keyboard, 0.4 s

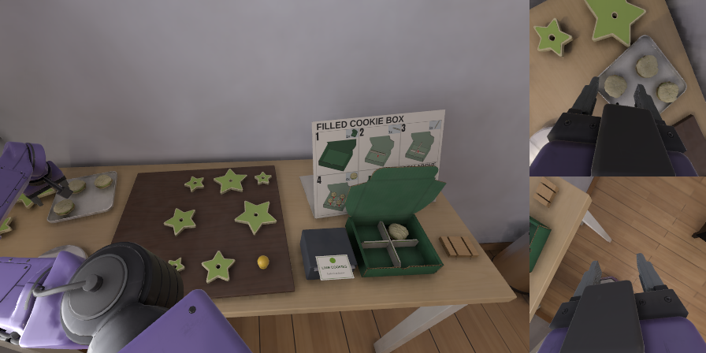R 509 481 4, 34 88 33, 69 0 -72, 66. L -644 578 505, -38 88 27, 58 0 82, 65. Base. Head 46 45. Camera 668, 0 71 71, 100 0 0

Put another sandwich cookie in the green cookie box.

L> f45 w1
